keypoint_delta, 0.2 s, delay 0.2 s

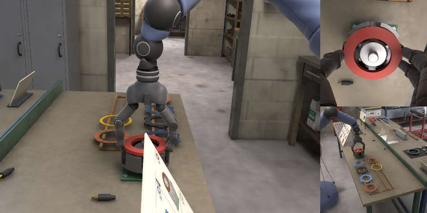R -25 397 881, 0 100 0, 100 0 3, 114, tips 0 -71 177, 15 65 178, -15 65 178. Base. Camera 489, 1 32 95, 100 -4 0

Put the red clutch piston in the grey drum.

R501498500488501499509501499t500496500i500508500m500508500 B500500500
